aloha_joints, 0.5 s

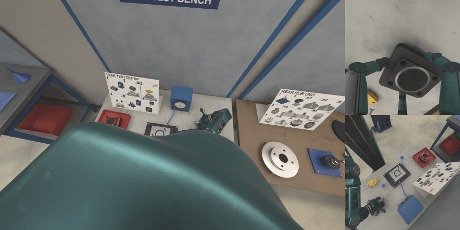R joints 10 24 56 34 -102 58, 468 -9 53, -1 1 -100, 38 -92 -1, 97, tips 0 -41 151, 54 31 152, -58 33 153. Torso joints 810. Base. Camera 87 31 903, 36 23 -90, 53 -85 0
[0.179, 0.417, 0.970, 0.591, -1.781, 1.007, 0.65, 0.000, -0.041, 0.151, 0.054, 0.031, 0.152, -0.058, 0.033, 0.153, 0.810, 0.000, 0.000, 0.000]

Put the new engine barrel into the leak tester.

[0.173, 0.388, 1.115, 0.602, -1.867, 1.076, 0.55, 0.000, -0.021, 0.145, 0.004, 0.002, 0.138, -0.007, 0.005, 0.141, 0.811, 0.000, 0.000, 0.000]
